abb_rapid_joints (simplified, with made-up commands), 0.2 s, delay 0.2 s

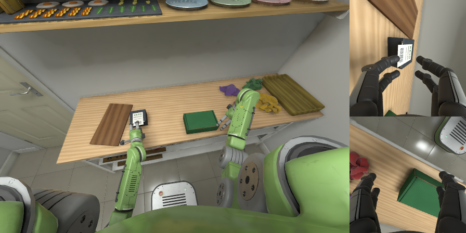R joints 31 -6 54 65 131 138 -23, 473 -410 1003, 11 0 -99, -52 85 -6, 126, tips 18 -74 147, 18 74 147, -18 74 147, -18 -74 147. L joints -13 -28 10 116 134 49 24, 507 195 996, 88 17 -44, 43 9 90, 34, tips 18 25 147, 18 -25 147, -18 -25 146, -18 25 147. Torso joints 832. Base. Camera 100 -3 1667, 56 -8 -82, -13 -99 0
T_ROB_R: MoveAbsJ [30.5,-6.1,54.2,65.0,130.9,137.7,-23.1], v10, fine, tool0;
T_ROB_R: g_MoveTo 126.1;
T_ROB_R: Set_thumb [18.4,-74.1,146.9];
T_ROB_R: Set_index [18.4,73.6,146.8];
T_ROB_R: Set_middle [-18.4,73.8,146.9];
T_ROB_R: Set_ring [-18.4,-73.7,146.5];
T_ROB_L: MoveAbsJ [-13.2,-27.9,10.2,116.2,134.2,48.8,24.4], v10, fine, tool0;
T_ROB_L: g_MoveTo 33.7;
T_ROB_L: Set_thumb [18.3,24.9,146.5];
T_ROB_L: Set_index [18.4,-24.7,146.8];
T_ROB_L: Set_middle [-18.4,-25.0,146.4];
T_ROB_L: Set_ring [-18.4,24.7,146.8];
Set_torso [831.8];
Set_base [0.0,0.0,0.0];

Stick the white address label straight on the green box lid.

T_ROB_R: MoveAbsJ [30.5,-6.4,56.2,64.4,129.5,139.6,-24.4], v40, fine, tool0;
T_ROB_R: g_MoveTo 119.5;
T_ROB_R: Set_thumb [18.4,-65.6,146.9];
T_ROB_R: Set_index [18.4,65.5,146.8];
T_ROB_R: Set_middle [-18.4,65.8,146.9];
T_ROB_R: Set_ring [-18.4,-65.2,146.5];
T_ROB_L: MoveAbsJ [-12.5,-26.2,9.0,113.7,133.8,45.3,26.7], v150, fine, tool0;
T_ROB_L: g_MoveTo 24.6;
T_ROB_L: Set_thumb [18.3,19.9,146.5];
T_ROB_L: Set_index [18.4,-19.7,146.8];
T_ROB_L: Set_middle [-18.4,-21.0,146.4];
T_ROB_L: Set_ring [-18.4,19.6,146.8];
Set_torso [822.5];
Set_base [0.1,-0.4,0.0];
